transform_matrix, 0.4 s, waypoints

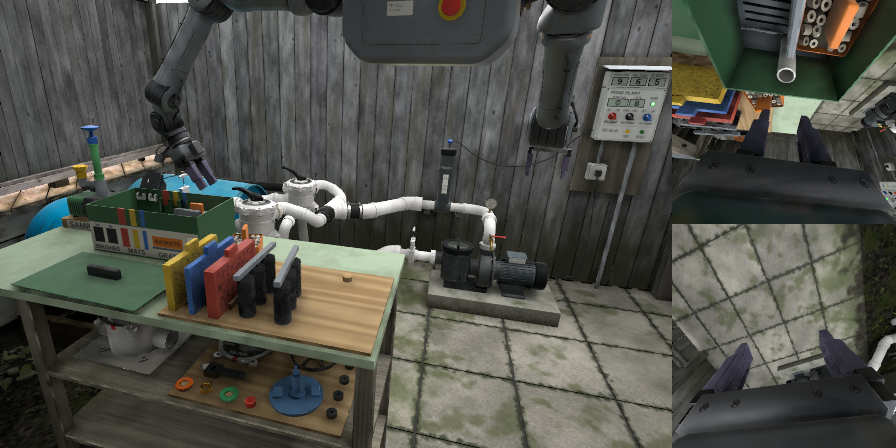R 582 -279 1080, 0 0 -100, 0 100 0, 94. L -3 630 1062, 11 -53 -84, 99 14 4, 40. Base. Camera -906 -223 1373, 85 40 -35, 43 -90 2
right matrix: -1.000 0.000 0.000 0.582 0.000 1.000 0.000 -0.279 0.000 0.000 -1.000 1.080; gripper: 0.094
left matrix: -0.098 0.989 0.113 -0.003 0.839 0.143 -0.525 0.630 -0.536 0.044 -0.843 1.062; gripper: 0.040
base: 0.000 0.000 0.000

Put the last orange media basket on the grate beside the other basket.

left matrix: 0.221 0.975 0.029 -0.001 0.912 -0.196 -0.359 0.584 -0.345 0.106 -0.933 1.044
